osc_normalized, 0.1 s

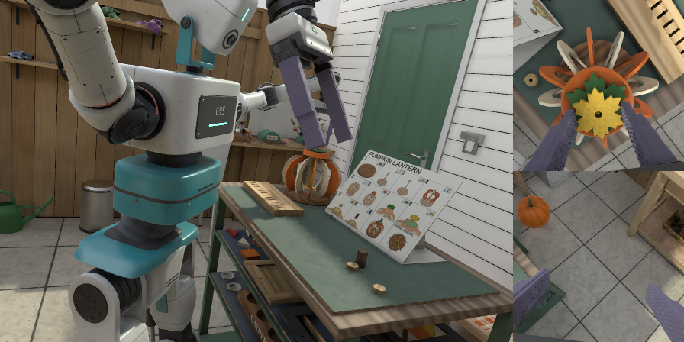R 441 -251 402, 49 -9 -87, -17 -99 0, 128. L 282 745 263, 0 1 -100, -98 -20 0, 60. Base. Camera 503 -783 459, -29 93 -24, 93 33 16

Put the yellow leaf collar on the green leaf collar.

[0.000, 0.000, 0.000, 0.000, 0.000, 0.000, -1.00, -0.003, 0.001, -0.035, 0.000, 0.000, 0.000, 0.22, 0.000, 0.000, 0.000]
